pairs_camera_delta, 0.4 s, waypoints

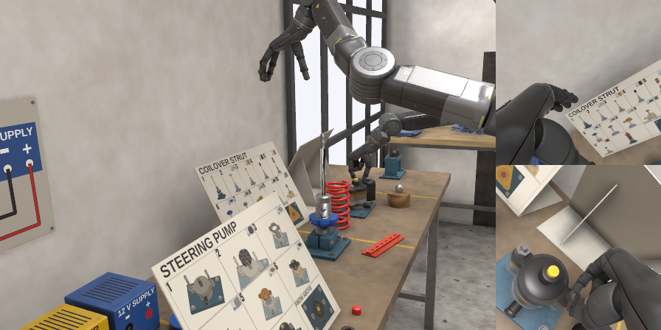R 405 49 1707, 6 97 23, -94 -2 33, 3, tips 14 34 124, 16 60 125, 6 44 66, -10 40 59, -21 40 53. L 106 -245 1296, 5 97 23, 88 7 -47, 96, tips 15 12 123, 21 -106 124, 4 -106 125, -13 -107 122, -28 -104 102. Base. Camera 567, -5 -97 -23

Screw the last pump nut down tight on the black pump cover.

R: rotation rx=+2.7 ry=+44.7 rz=+10.3 grip=-3 thumb thumb_x=+3 thumb_y=+15 thumb_z=-5 index index_x=+3 index_y=-16 index_z=-6 middle middle_x=+0 middle_y=+1 middle_z=-3 ring ring_x=+0 ring_y=+1 ring_z=-2 little little_x=+0 little_y=+2 little_z=-3 | L: position x=+0 y=+0 z=+0 rotation rx=+0.1 ry=+0.0 rz=-0.1 | base forward=+0 left=+0 turn_left=+0.0
